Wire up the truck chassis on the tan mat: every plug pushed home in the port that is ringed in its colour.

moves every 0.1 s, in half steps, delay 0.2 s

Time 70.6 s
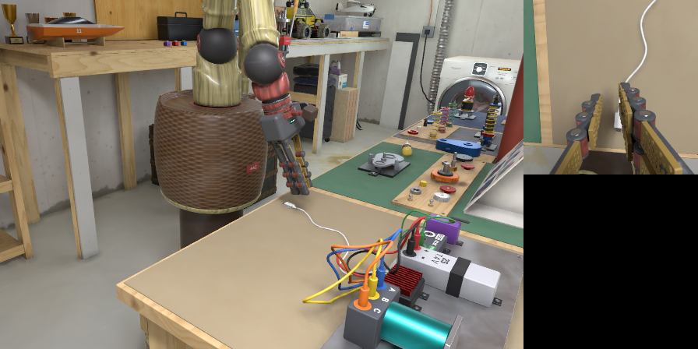C520 R523588473531595504441523422021e481439533

R493514510499508537500
R496510505498508529500
R498506501497506518500
R499502502497504512500
hold
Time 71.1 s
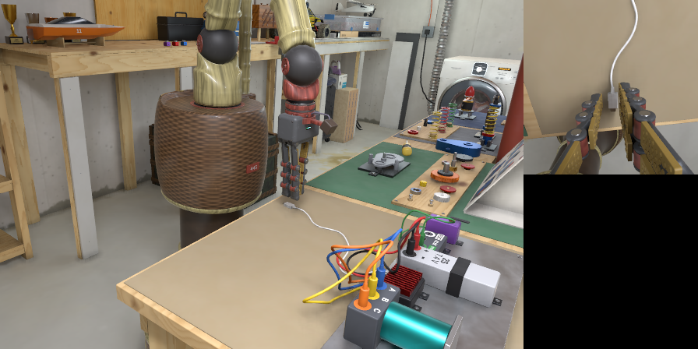C520 R520592476501600505433504426021e492439533

hold
hold
R499508502
R502520501
R502530501502500501500
R502528501
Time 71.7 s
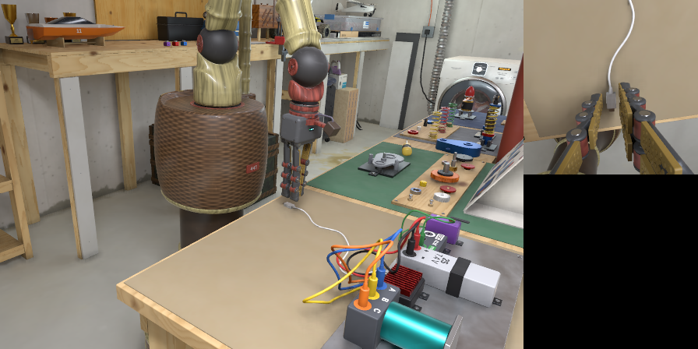C520 R520593476496600503431500427021e494440533

R499524504
R499514504
hold
hold
R499500502500500500479
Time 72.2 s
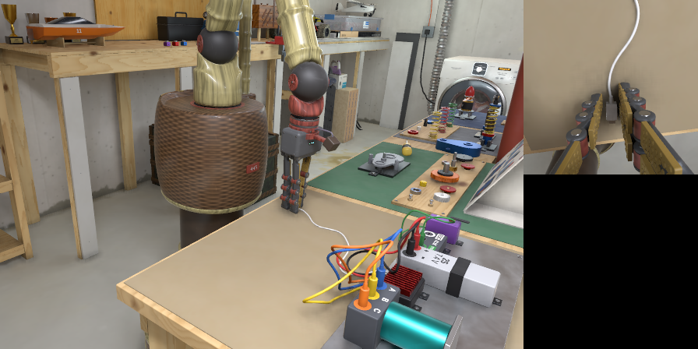C520 R520600475496600504431500427020e496445529

hold
hold
hold
hold
hold
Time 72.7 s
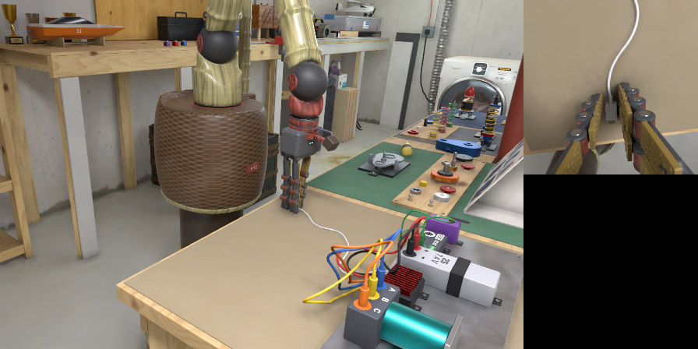C520 R520600475496600504431500427020e496445529

hold
hold
hold
hold
R501494504499498496500
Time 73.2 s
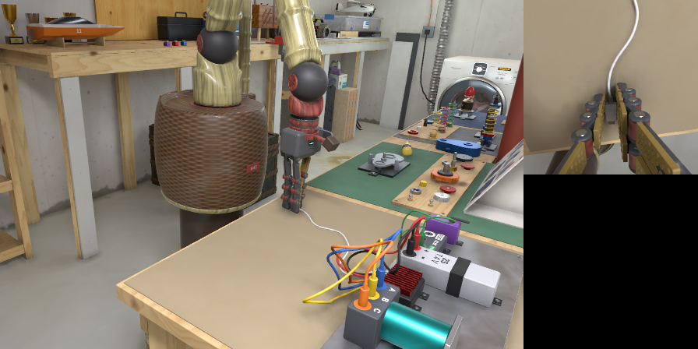C520 R520600475496600504431500427013e496445529

R501486502500496485500
R506472500499494475500
R509458496498492464500
R520448489493492458500
R529440479488496457500
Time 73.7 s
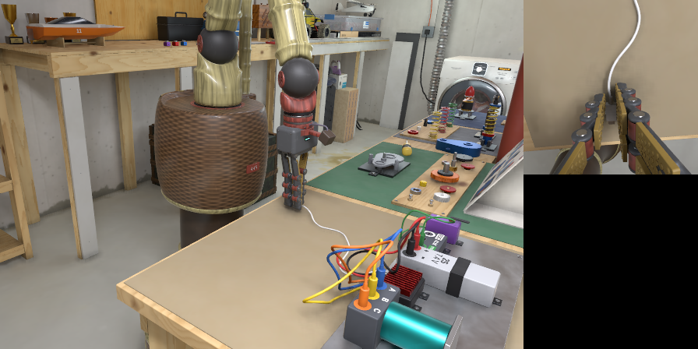C520 R522597475508600504434508425013e492443530

R543436469481498457500
R556434460476502460500
R566436453473504463500
R572438448470506466500
R576444445468506468500
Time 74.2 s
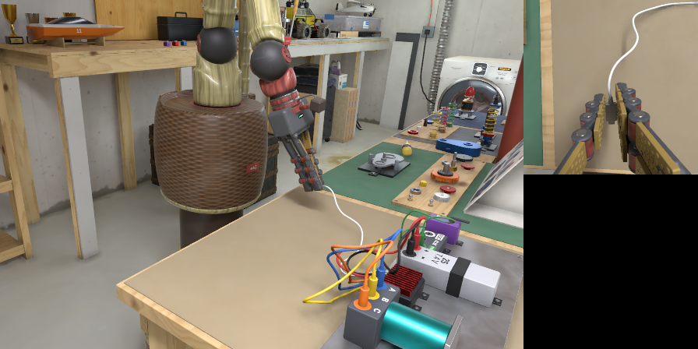C520 R532583468542590491441520422013e483437536

R582448441465508469500
R589452437461508470500
R596458430457508469500
R600470429456506466500
R601482427454506464500
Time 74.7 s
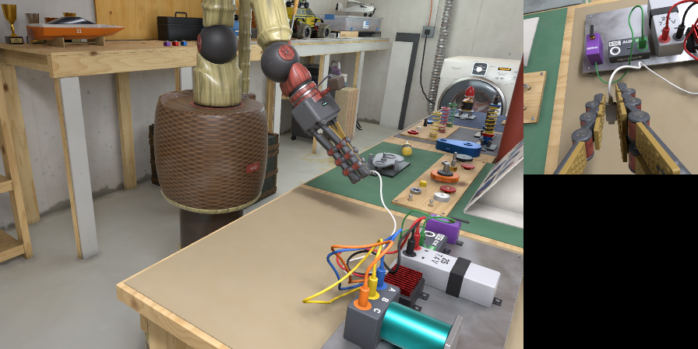C520 R553571452563569465441513420013e483442542

R595504432453504461500
R581528443452504459500
R557548461456502460500
R531558478464500467500
R510552493474500474500
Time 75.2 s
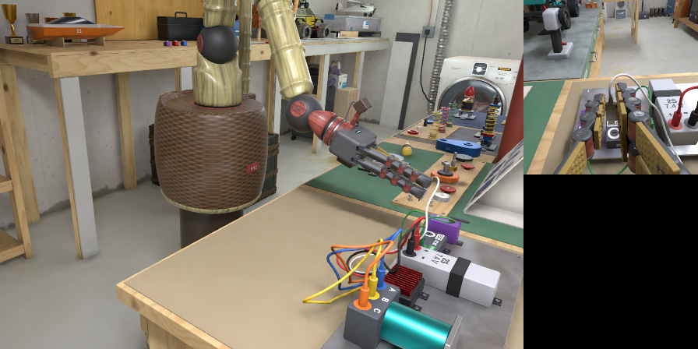C520 R577572435578528444441501419013e491470538

R499540504483500480500
R498522508491500489500
hold
hold
hold
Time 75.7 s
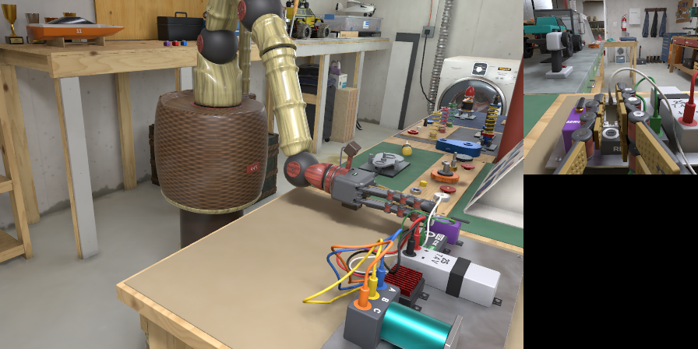C520 R579583433580505441441498419013e495494531

hold
R499504504497500497500
R498510506495500496500
R498514506497500497500
R501510502
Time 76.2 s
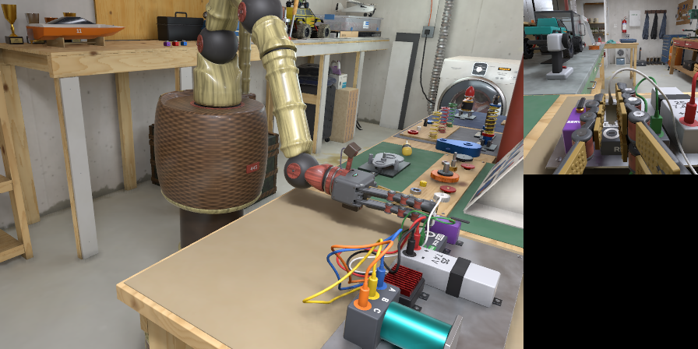C520 R579584434581503441441498419013e496495530

R499508502
R499510504
R499510504
R498512506501500502500
R498518508503500505500
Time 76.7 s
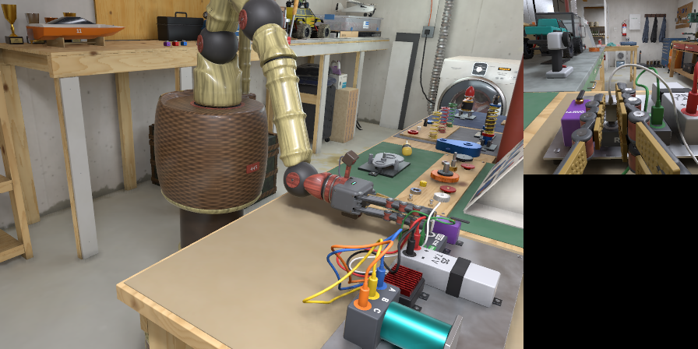C520 R579587434581501441441498419013e496500529

R496524507505500506500
R495528509507500506500
R495530511
R495532511
R495532511506500508500
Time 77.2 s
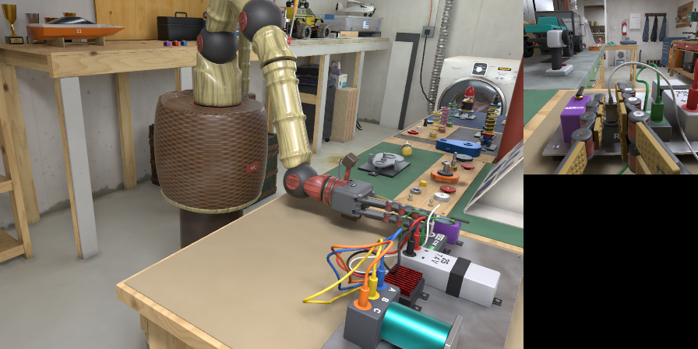C520 R579589434581502441441498419013e497501529

R495526509506500508500
R498516508505500506500
R498508506503500503500
R498500506502500501500
hold
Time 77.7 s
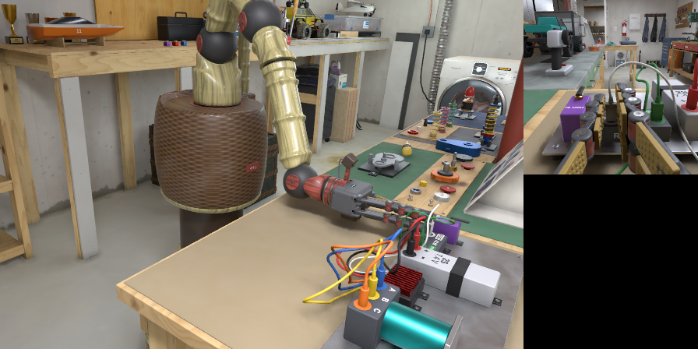C520 R579589434581502441441497419013e497501528

hold
R499498504500500500511
hold
hold
hold
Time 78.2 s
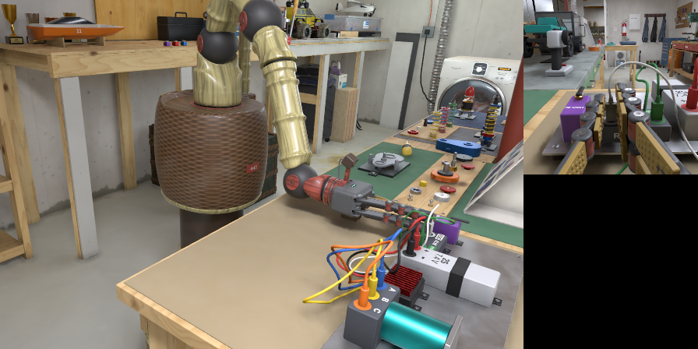C520 R579589434581501441441498419013e497501529

R499496504
hold
R496496505
R485492514502500501500
R469488528503500503500
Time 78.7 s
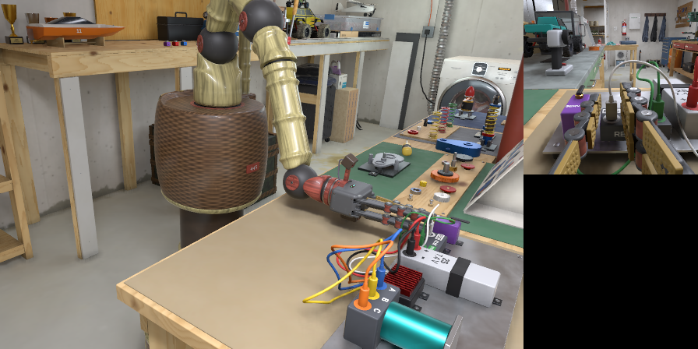C520 R579589434581502441441498419024e496501529

R450474542504500507500
R437460550509500513500
R435446550513500519500
R443440546518498524500
R458444536518498524500
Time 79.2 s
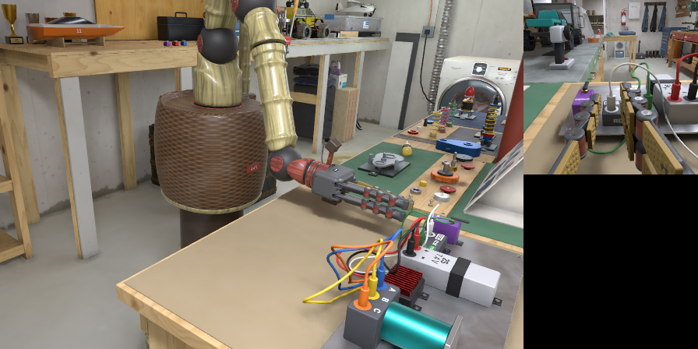C520 R568584442580510441441498420024e491490534

R470454525515500519500
R483468516511500514500
R490478507506500508500
R494488505503498505500
hold
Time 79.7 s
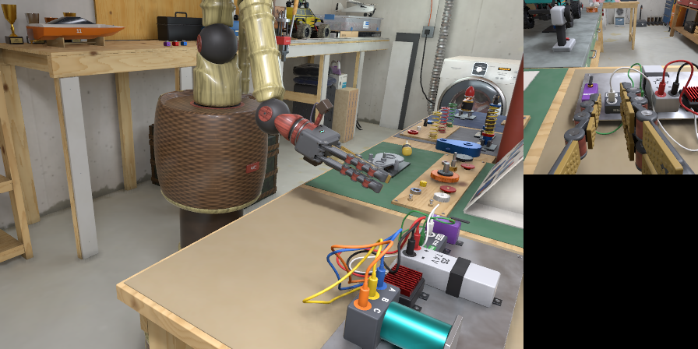C520 R559573449577530443441498419024e483467545

R499494502500500500500
hold
hold
hold
hold
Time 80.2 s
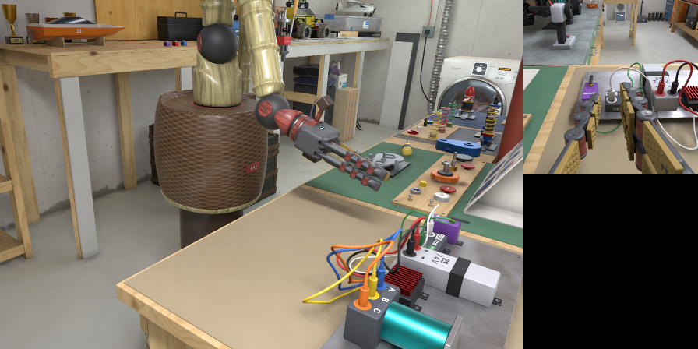C520 R559572449576532444441498419024e483465546

hold
hold
hold
hold
hold
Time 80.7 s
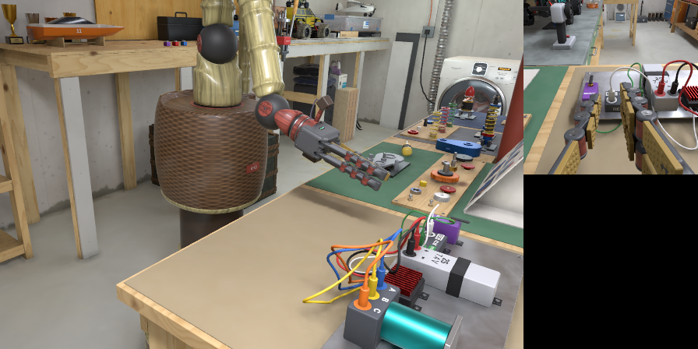C520 R559572449576532444441498419024e483465546

hold
hold
hold
hold
hold
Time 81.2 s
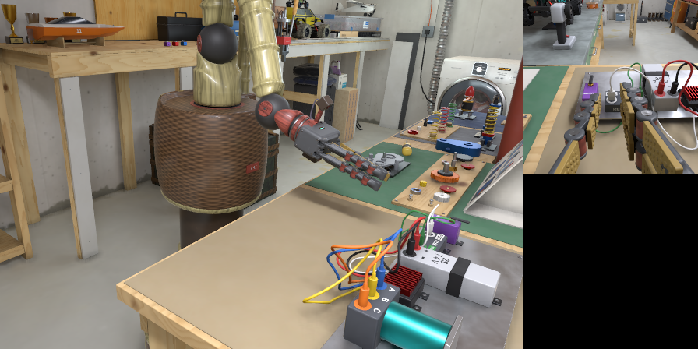C520 R559572449576532444441498419024e483465546

done
